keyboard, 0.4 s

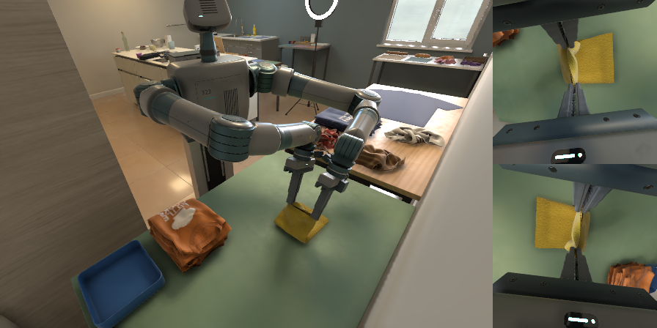R 145 602 619, -21 93 -29, -68 -35 -64, 4. L 219 602 542, -30 94 -18, 68 34 65, 4. Base. Camera 699, -2 57 82, 100 4 0

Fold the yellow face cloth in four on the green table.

R> a1 s1 x4 L> a1 s1 x4
